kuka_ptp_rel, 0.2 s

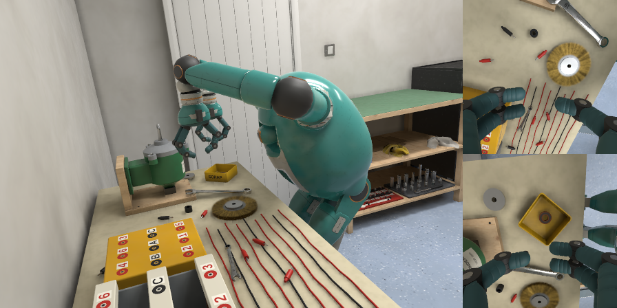R joints 140 57 -86 125 116 -80 -83, 351 -51 960, -1 -1 -100, -100 3 1, 22, tips 0 -20 130, 12 19 131, -12 19 131. L joints 116 83 -62 108 -71 104 -111, 465 262 1010, 0 0 -100, -97 -23 0, 35, tips 0 27 131, 12 -25 131, -12 -25 131. Torso joints 379. Base. Camera 613 1166 1282, -25 -92 -29, -95 29 -12

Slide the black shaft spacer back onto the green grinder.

R: PTP_REL {A1 0.07, A2 0.10, A3 0.05, A4 0.06, A5 0.05, A6 -0.04, A7 0.00}
R: GRIP(22.7)
L: PTP_REL {A1 1.45, A2 -1.03, A3 -4.34, A4 0.90, A5 -1.08, A6 -3.52, A7 23.83}
L: GRIP(38.2)
